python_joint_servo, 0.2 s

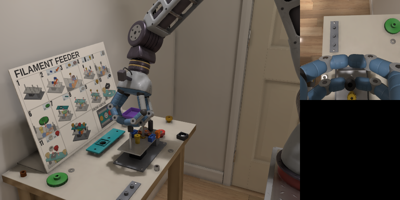R joints -4 20 116 41 50 -24, 761 161 137, -1 50 -87, 100 0 -1, 0, tips 18 -8 131, 18 4 130, -18 13 130, -18 -14 130. Torso joints 383. Base. Camera 396 762 495, 41 -83 -37, -90 -44 -1
arm.servo_j([-0.076, 0.348, 2.028, 0.712, 0.868, -0.422])
arm.gripper.move(0.000)
arm.move_thumb(0.018, -0.008, 0.131)
arm.move_index(0.018, 0.004, 0.130)
arm.move_middle(-0.018, 0.013, 0.130)
arm.move_ring(-0.018, -0.014, 0.130)
torso.move(0.383)
base.move(0.000, 0.000, 0.000)

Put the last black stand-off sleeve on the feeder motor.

arm.servo_j([-0.077, 0.359, 2.028, 0.719, 0.859, -0.430])
arm.move_thumb(0.018, -0.007, 0.130)
arm.move_index(0.018, 0.002, 0.130)
arm.move_middle(-0.018, 0.009, 0.129)
arm.move_ring(-0.018, -0.010, 0.129)
